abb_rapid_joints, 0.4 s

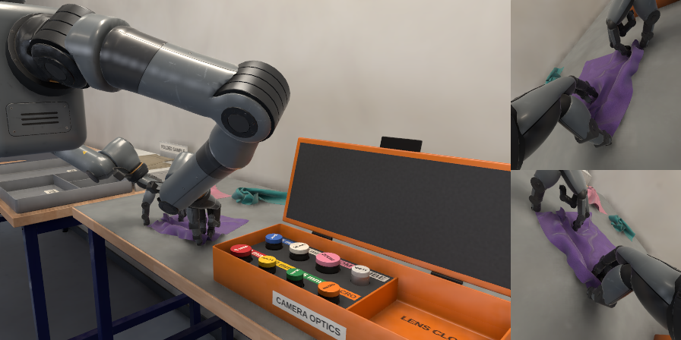R joints 47 67 -100 127 -5 -44 84, 401 -90 16, 1 1 -100, 85 53 2, 19, tips 18 31 122, 25 67 124, 6 66 123, -13 41 59. L joints 18 62 -71 127 2 -48 59, 403 98 16, 2 -1 -100, -86 52 -2, 78, tips 16 -1 124, 28 -95 125, 6 -95 124, -13 -41 67. Torso joints 751. Camera -159 -885 397, 67 71 -21, 73 -68 0
T_ROB_R: MoveAbsJ [47.0,66.8,-100.4,126.5,-4.6,-43.8,84.4], vmax, fine, tool0;
T_ROB_R: g_MoveTo 19.3;
T_ROB_R: Set_thumb [17.6,31.0,121.9];
T_ROB_R: Set_index [25.4,67.3,124.3];
T_ROB_R: Set_middle [5.6,66.4,123.4];
T_ROB_R: Set_ring [-13.3,40.6,58.9];
T_ROB_L: MoveAbsJ [18.2,62.4,-70.6,127.5,2.2,-47.6,59.4], vmax, fine, tool0;
T_ROB_L: g_MoveTo 78.0;
T_ROB_L: Set_thumb [16.4,-0.7,123.8];
T_ROB_L: Set_index [28.0,-95.1,124.5];
T_ROB_L: Set_middle [5.6,-95.3,124.4];
T_ROB_L: Set_ring [-13.1,-40.5,67.1];
Set_torso [750.6];

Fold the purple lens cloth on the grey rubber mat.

T_ROB_R: MoveAbsJ [46.3,67.4,-100.5,127.0,-5.3,-43.8,84.5], vmax, fine, tool0;
T_ROB_R: g_MoveTo 58.7;
T_ROB_R: Set_thumb [17.1,5.1,123.3];
T_ROB_R: Set_index [27.6,88.8,124.2];
T_ROB_R: Set_middle [5.6,84.1,124.8];
T_ROB_R: Set_ring [-13.2,40.1,66.3];
T_ROB_L: MoveAbsJ [17.2,63.1,-70.5,128.1,1.3,-47.2,59.7], vmax, fine, tool0;
T_ROB_L: g_MoveTo 80.5;
T_ROB_L: Set_thumb [17.6,2.1,123.8];
T_ROB_L: Set_index [27.9,-95.6,124.4];
T_ROB_L: Set_middle [5.6,-95.3,124.5];
T_ROB_L: Set_ring [-13.2,-40.5,67.2];
